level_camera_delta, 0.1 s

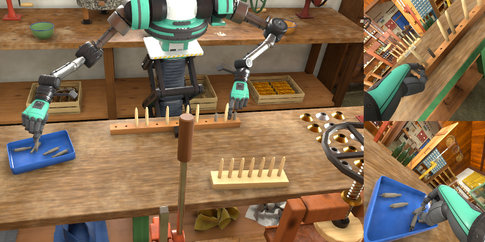R -487 849 1014, -16 91 -38, -2 -39 -92, 5, tips 14 31 124, 16 59 126, 7 45 64, -10 43 57, -22 42 52. L 279 887 1295, -2 99 -16, 16 16 97, 0, tips 32 -78 95, 29 -110 121, 5 -40 64, -10 -38 59, -22 -37 55. Base. Camera 913, 3 59 81, 100 -6 0

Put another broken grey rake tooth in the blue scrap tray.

R502462500505489500509t500493500i499510499m500499503r500499502l501499502 L501509503499500500500t500500500i500500500m500500500r500500500l500500500 B500500500
